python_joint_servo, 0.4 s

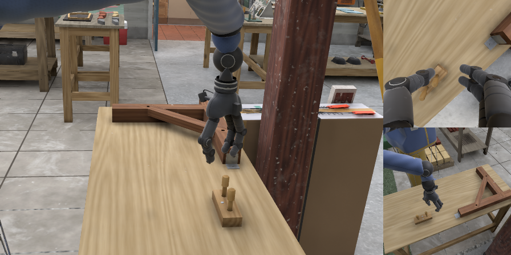R joints 113 46 -125 108 -68 9 130, 739 -329 129, 1 0 -100, 95 31 1, 55, tips 0 -39 176, 15 38 178, -15 38 177. Torso joints 694. Base. Camera 134 -1279 644, 44 82 -37, 89 -45 6
arm.servo_j([1.976, 0.807, -2.188, 1.877, -1.182, 0.158, 2.275])
arm.gripper.move(0.055)
arm.move_thumb(0.000, -0.039, 0.176)
arm.move_index(0.015, 0.038, 0.178)
arm.move_middle(-0.015, 0.038, 0.177)
torso.move(0.694)
base.move(0.000, 0.000, 0.000)

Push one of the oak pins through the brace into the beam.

arm.servo_j([2.005, 0.906, -2.220, 1.888, -1.207, 0.145, 2.186])
arm.move_thumb(0.000, -0.039, 0.177)
arm.move_middle(-0.015, 0.039, 0.177)
